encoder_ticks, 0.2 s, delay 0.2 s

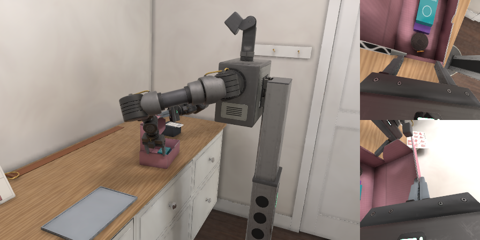R joints 54 42 -91 117 15 -18 -26, 522 -31 247, 56 82 -14, 20 3 98, 2. L joints 75 37 -103 111 -47 -13 74, 453 126 91, 7 -43 -90, -99 -17 0, 80. Torso joints 874. Base. Camera -240 1421 708, 38 -88 -28, -91 -41 4
2659,2525,1007,3384,2215,1840,1747,2,2896,2468,878,3305,1510,1895,2893,80,874,0,0,2048

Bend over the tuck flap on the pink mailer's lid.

2556,2484,1011,3286,2371,2011,1513,0,2890,2463,874,3297,1514,1891,2883,80,874,0,0,2048
